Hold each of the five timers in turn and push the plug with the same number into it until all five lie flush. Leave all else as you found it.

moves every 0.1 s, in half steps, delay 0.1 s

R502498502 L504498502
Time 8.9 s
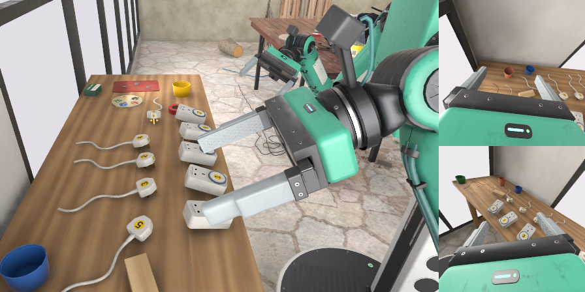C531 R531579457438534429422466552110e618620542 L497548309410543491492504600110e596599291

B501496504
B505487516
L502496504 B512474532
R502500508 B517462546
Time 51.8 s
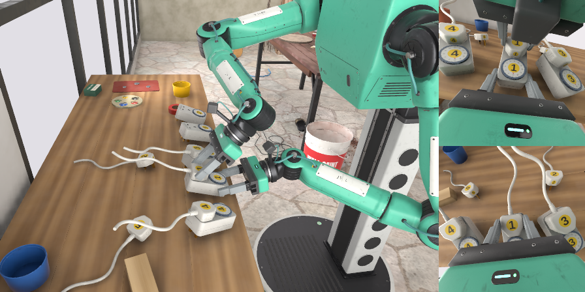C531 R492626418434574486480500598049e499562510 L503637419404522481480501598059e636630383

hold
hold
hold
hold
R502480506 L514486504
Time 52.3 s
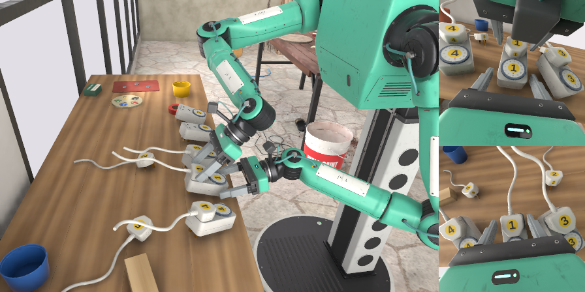C531 R492626418434574486480500598067e499562510 L504637419404522481480501598082e636630383

R504452512500498500500 L534464507
R507440536498496506500 L552442507502498498500
R513450570496496514500 L558428505504496494500
R514472594494494520500 L532434491508490488500
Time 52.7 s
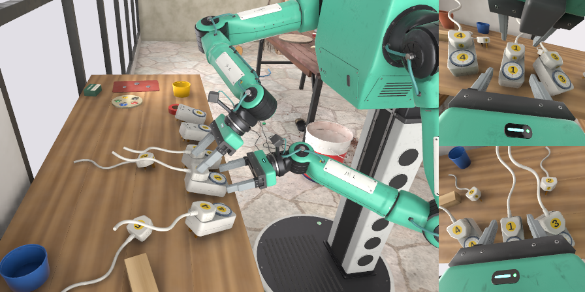C531 R492619419434574486479500598067e498558514 L508632420404522481480501598082e641629382

R514490604494492522515 L489456470512486480485
R512502606494494524500 L455476457516482474500
R512506604494494524500 L445484453517482470500
R516508604494494522500 L445486453517482470500
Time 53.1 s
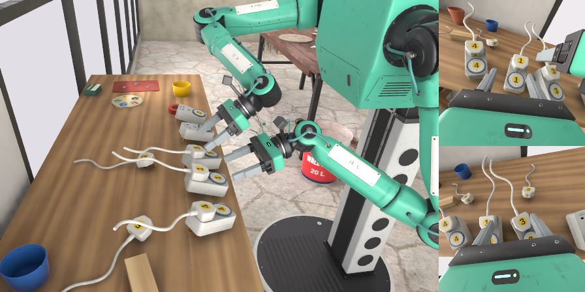C531 R495614441424561478474502596082e495555532 L509621415410537475471495596067e634631384

R518508606494494522500 L445486455517482472500
R518508604496492524500e512498584 L445486455519480472500
R518508604496492524500e524514598 L445486455519480472500
R516508602494494522500e546544627 L447486455519482472500
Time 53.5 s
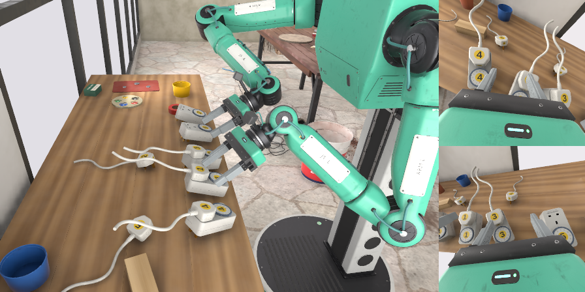C531 R498616463416546471468502595082e497555551 L497618405424558470457491590067e612634389

R516512604494494522500e569560649 L447484455517482472500
R510518600494492524500e587556652 L447482455517480472500
R502522590494492522500e599546640 L447484455517480472500
R491528562496496516500e578534596 L447484455517482472500
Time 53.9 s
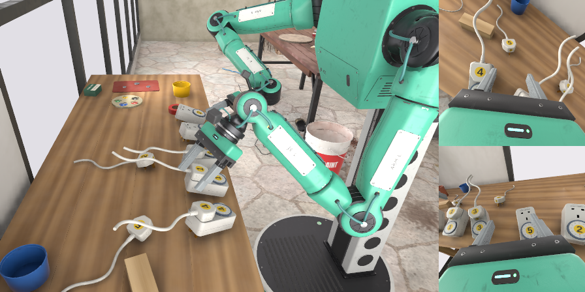C531 R501618485412531465463501593082e510565580 L485615395442575469443489582067e588632394

R479530528498498510500 L447484453517482472500
R480524502 L447484453519480472500
L447486453519480472500
R500500498 L449488453516480474500e408442514
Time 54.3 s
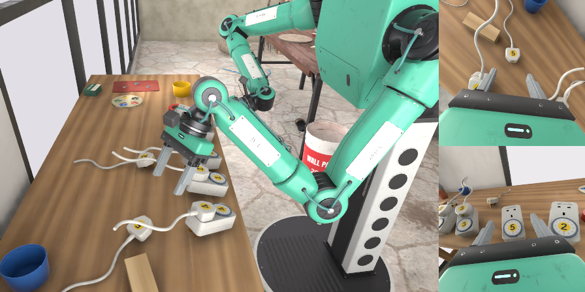C531 R498624493410523462461500592082e520570592 L475612387460588473432492573067e566623395

L449498455516482474500e409440560
L457524465514484478500e431450563
L468556477510488482500e463470529
L482566480506492490500e490492504
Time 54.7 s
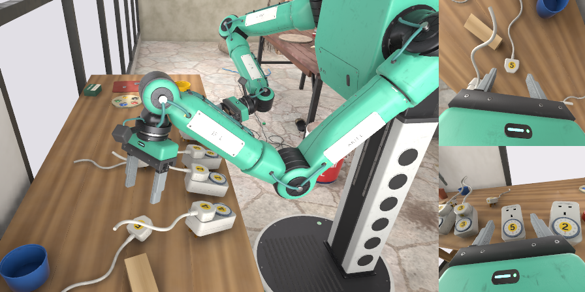C531 R497625493410523462461500592082e520570592 L463613377484597483421498561067e548611404

L494556488
L502536496
hold
L502502500
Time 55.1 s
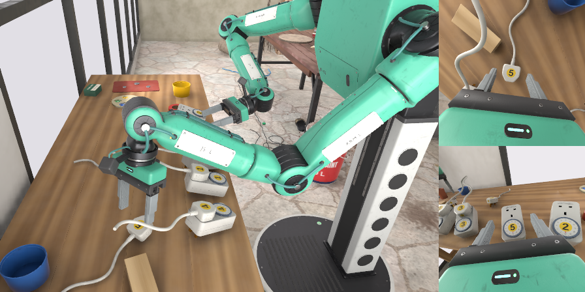C531 R497625493410523462461500592082e520570592 L460625374489598485419500558067e548611404

hold
hold
hold
hold
R504500496 L502498496
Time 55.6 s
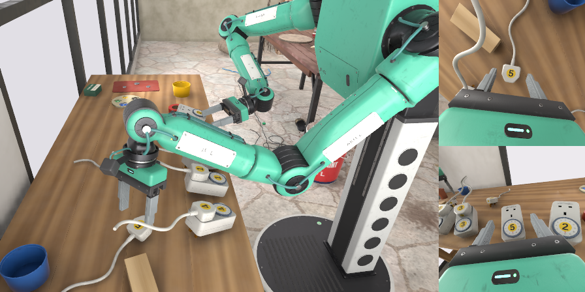C531 R497625493410523462461500592082e520570592 L460625375489598485419499558067e548612404

hold
R502498496 L502498498
hold
hold
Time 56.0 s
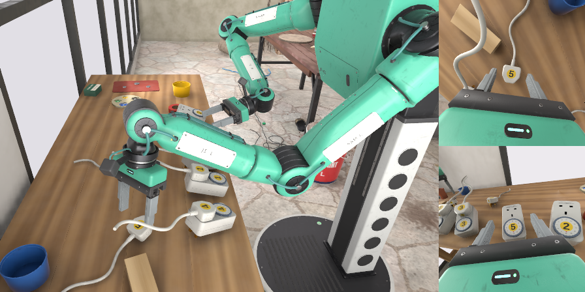C531 R497625492410523462461500592082e520570591 L460625374488598485419499558067e548612404

R502522498 L504518502500504498500
R502544496500502500500 L504536504500506498500
R496550496 L504542504
R492542496e494518480 L502536502
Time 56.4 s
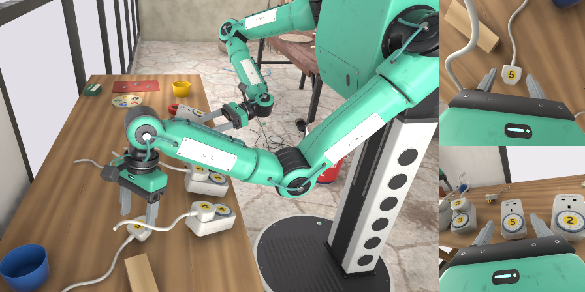C531 R497629492410523463462501592082e520573590 L460629375489598485420500560067e549613404

R492530496 L502528500
R494520496 L502518500
R498510498 L502508498
hold
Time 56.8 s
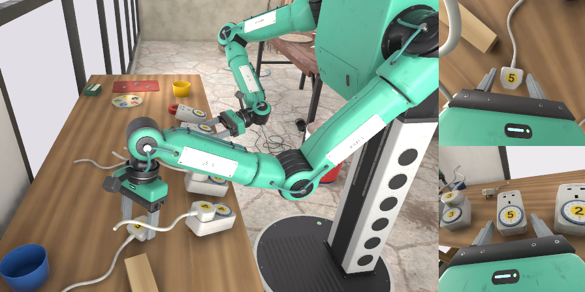C531 R495637491410523463462501593082e519576587 L460636375489598485420500561067e551614404

hold
R502498498500500500467 L502498500500502500472
hold
hold
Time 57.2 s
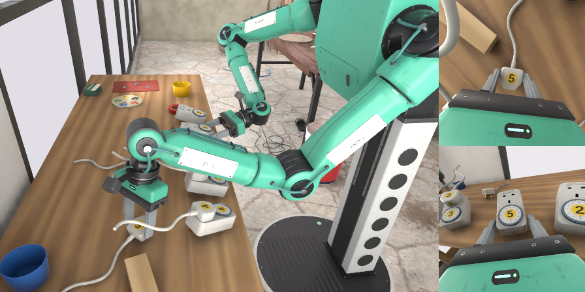C531 R495637491410523463462501593060e519577587 L460636375489598485421500561049e552615404

hold
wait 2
L502468500492500508500
L504436500484500514500e504502508
R502498500 L506406504476500518500e502502508
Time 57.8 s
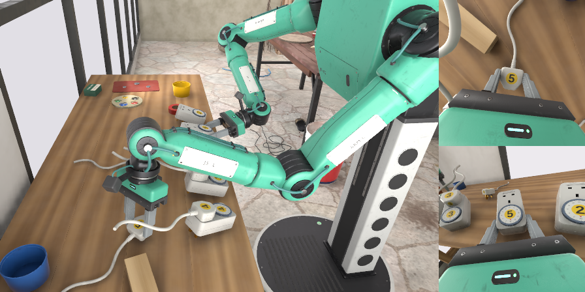C531 R495637491410523463462501593059e519577587 L460634375487598483421500561049e552615404

L506392512472500521500e500502506
L509392528472502523500e504504508
L513406550476506522500e508504514
L519432576480510518500e514510526
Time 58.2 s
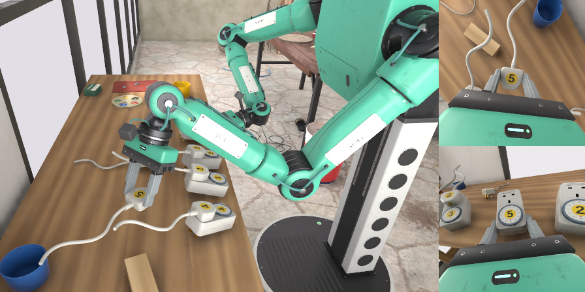C531 R495637491410523463462501592059e519577587 L461613378473590465421500562049e553616406

L522458594486514512500e517514536
L524484604492516508500e521516544
L524498610496516504500e525514548
L524504610498514504500
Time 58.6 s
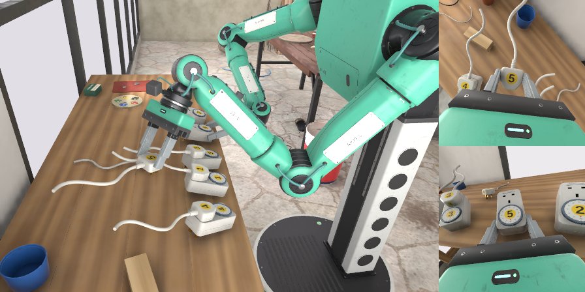C531 R495637491410523463462501593059e519577587 L465603394462583458426500568049e557619413

L524504610498516504500
L524506610498516504500e518508524
L524504610498516504500e508504508
L524506610498516502500e502502504
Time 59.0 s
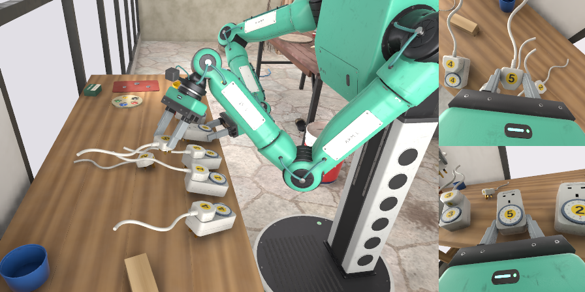C531 R495637491410523463462501593059e519576587 L470604421454580461436500576049e562621421

L526506611498516502500e498498504
L526506611498516504500e494494506
L524504610498516504500e490492510
L524504610498516502500e480486508
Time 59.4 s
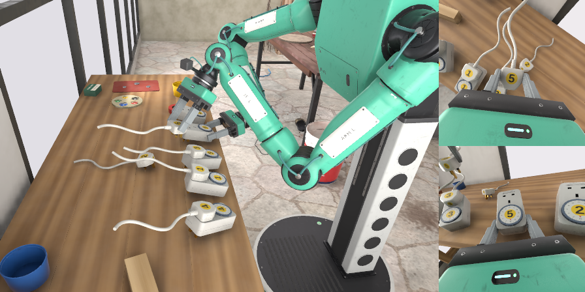C531 R495637491410523463462501593059e519576587 L474606445448578465445500583049e562621422

L524504612500516502500e470480505
L524506610498516504500e470478509
L524510608498516504500e470476513
L526520599498516502500e472478509
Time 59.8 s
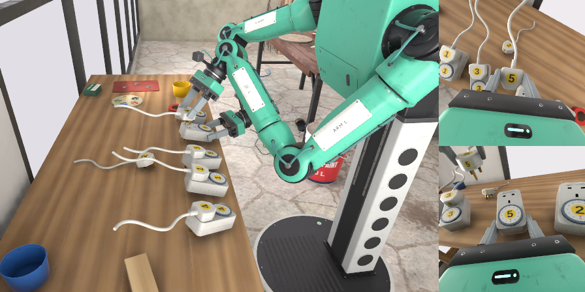C531 R495637491410523463462501593059e519577587 L479607469442576469454501589049e558618424

L524532580500512502500e480484508
L519538550
L514536522502504500500
L508522504
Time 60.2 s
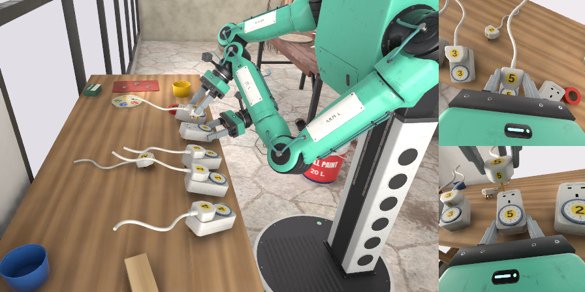C531 R495637491410523463462501593059e519577586 L483613486439574473462502592049e554615426

hold
L502498498
hold
hold
L494498496498500500500
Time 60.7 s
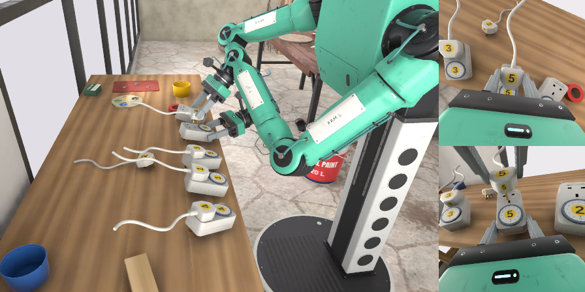C531 R495637491410523463462501593059e519577586 L484616487438575474463501593049e556616426

L488500496
L490500496
L498500498500502502500
L500504496
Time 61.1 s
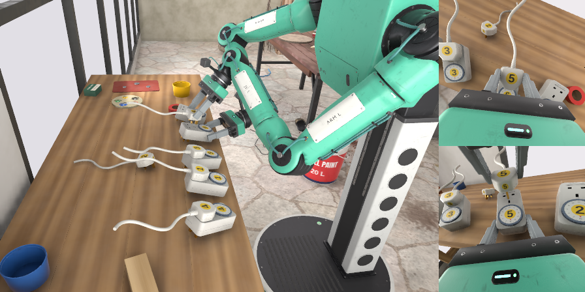C531 R495637491410523463462501593059e519577586 L482617486439575474463502593049e555615426

L498514496
L496518496
L496518496
L496518496
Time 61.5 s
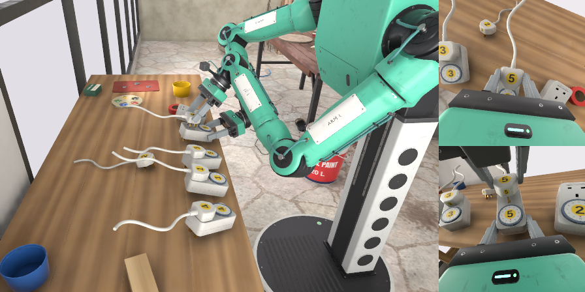C531 R495637491410523463462501593059e519577587 L481620486438574474464502593049e555616425

L496520496
L496524496
L494528494
L494532494
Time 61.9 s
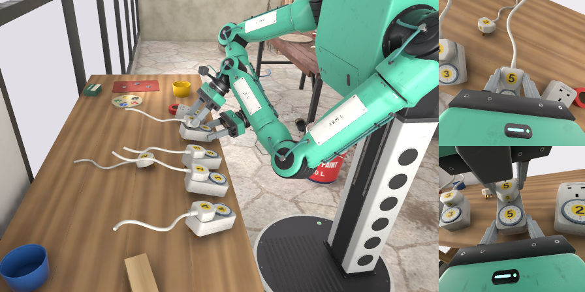C531 R495637491410523463462501593059e519576586 L480623486438574474464502593049e556617424

L492532494
R502498498500500502500 L492534494
L494532494
hold
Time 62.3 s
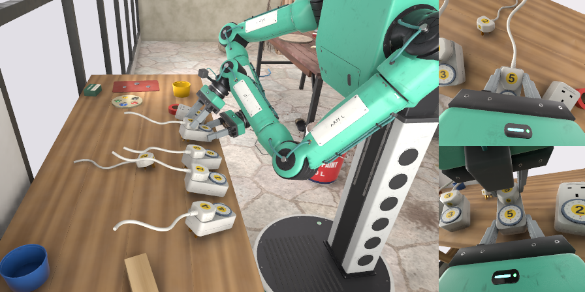C531 R495637491410523463462501593059e519576586 L480625485436573474464502593049e556617423

L494530494
L498520496
L500508496
L502500496
L504496498
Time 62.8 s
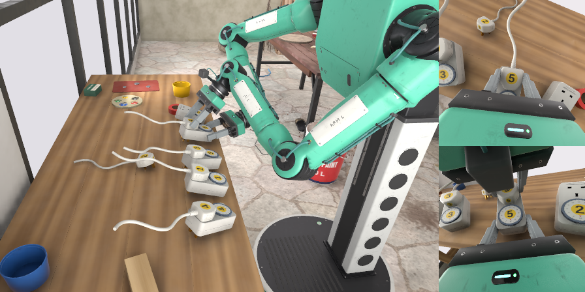C531 R495637491410523463463501593059e519577587 L480625485436573474464502593049e556617423

L504494498
R502498500
hold
hold
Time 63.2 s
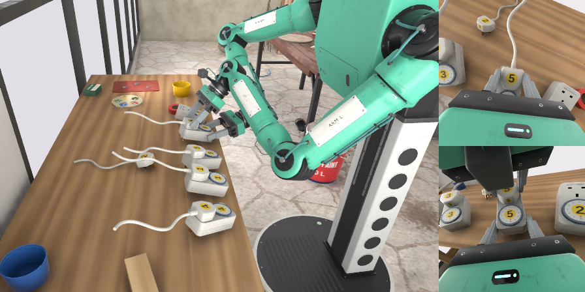C531 R495637491410523463462501593059e519577587 L480625485437573474463502593049e556617423

L502498498500500500500
L502498498
hold
hold
L502498498500500500500
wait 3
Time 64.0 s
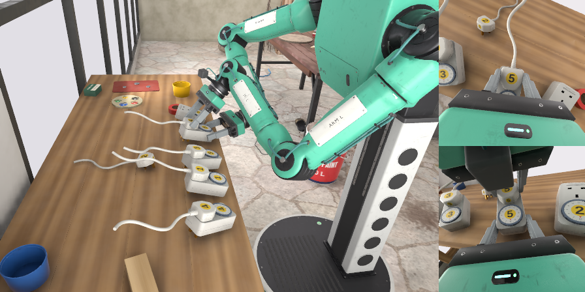C531 R495637491410523463462501593059e519577587 L480625485437573474463501593049e556617423

R502498498500500500523 L502498498500500500518
hold
hold
hold
hold
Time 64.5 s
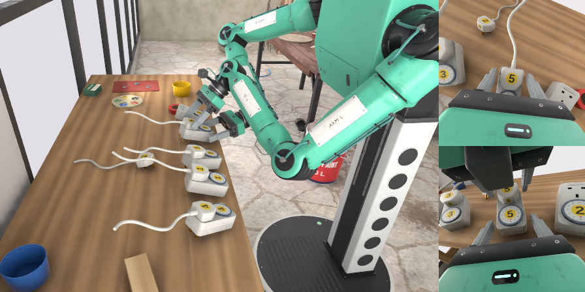C531 R495637491410523463462501593082e519576587 L480625485437573474463501593067e556617423

R512482502 L502480498500500498500
R528460509 L500454494500502496500
R531442527500508502500e531496543 L486438478500506490500
R523436548500518502500e541496551 L467442455502514482500
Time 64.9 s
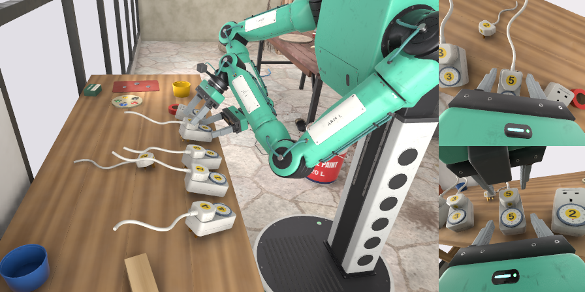C531 R497633492410523463462501593082e520575588 L480621485438574475464502593067e555616423

R505454566500526502500e533492543 L453456439504520476500
R481480574500534502500 L445472429505522472500
R467498575500538502500 L443484427505522472500
R465502571500536502500 L445488429505522472500
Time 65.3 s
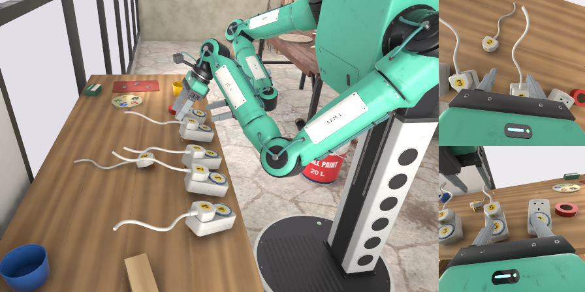C531 R498624505405522479479500598082e527574597 L471611474448584484477504597067e547611417

R473502561500530502500 L447490429505522472500
R481502546500524502500e502498504 L447492427505522472500
R490500526500514500500 L447502427505524472500
R496500510502506500500 L447516427504524474500e461450447
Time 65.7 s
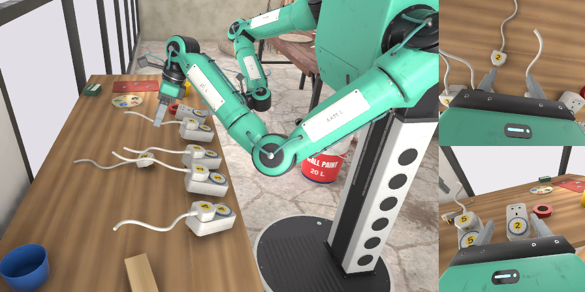C531 R491625519402521502502500600082e529575600 L457609457467594495496503600067e540603408

L457536439504518478500e465448435
L471556455504512484500e477460442
L486562474502508490500e493482464
L496554488
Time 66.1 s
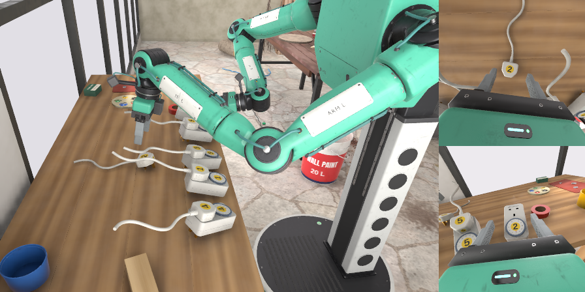C531 R491625519402521504504499600082e529574600 L449617446481598501508500600067e533594397

L502534498
hold
hold
hold
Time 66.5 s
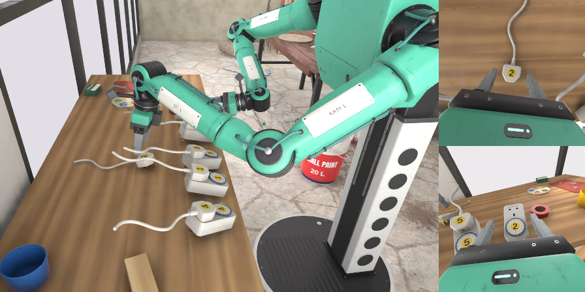C531 R491625519402521504504499600082e529574600 L449625445483598502509500600067e534595395

R502500498 L502502498
R502520502498502498500 L504518500500502502500
R500540506 L504536502
R496544506498502498500 L504540500500502502500
R492540502 L502534500
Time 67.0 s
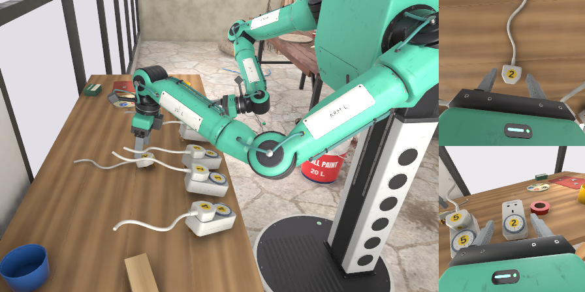C531 R491630520403522504505500600082e530576599 L449629445482598502510500599067e535596395

R492530500 L504528498
R492520500 L504520500
hold
L502500500
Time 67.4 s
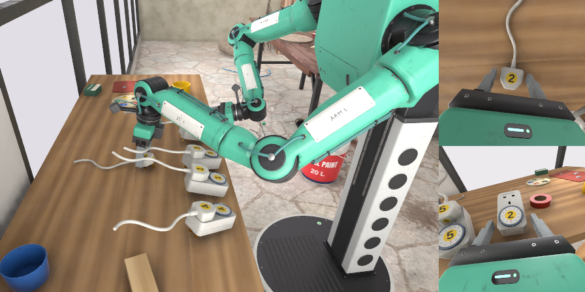C531 R489637521403523505505501600082e530579598 L449636445481598502511500599067e537598395

hold
R502498498500500500467 L502498498500500500472
hold
hold
